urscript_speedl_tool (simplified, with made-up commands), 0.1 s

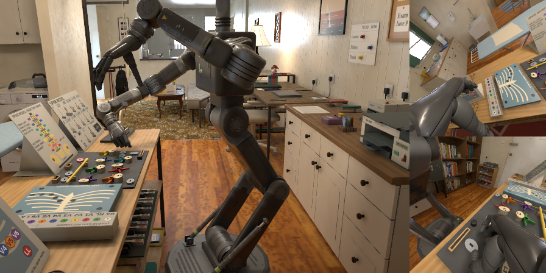R -367 485 1561, 45 88 14, 30 0 -95, 26, tips 16 18 107, 17 75 108, 6 43 74, -10 40 66, -21 39 59. L -248 117 990, 1 100 -1, 95 -1 32, 96, tips 15 12 123, 21 -106 124, 4 -106 125, -13 -107 122, -28 -104 102. Base. Camera 1297, 0 27 96, 100 2 0

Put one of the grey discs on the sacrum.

right: speedl(in_tool([-0.006, 0.006, 0.001, 0.00, 0.00, 0.00]), a=5)
right: rq_move(185)
right: set_thumb([0.000, 0.000, 0.000])
right: set_index([0.000, 0.000, 0.000])
right: set_middle([0.000, 0.000, 0.000])
right: set_ring([0.000, 0.000, 0.000])
right: set_little([0.000, 0.000, 0.000])
left: speedl(in_tool([0.000, 0.000, 0.000, 0.00, 0.00, 0.00]), a=5)
left: rq_move(0)
left: set_thumb([0.000, 0.000, 0.000])
left: set_index([0.000, 0.000, 0.000])
left: set_middle([0.000, 0.000, 0.000])
left: set_ring([0.000, 0.000, 0.000])
left: set_little([0.000, 0.000, 0.000])
set_base([0.000, 0.000, 0.00])
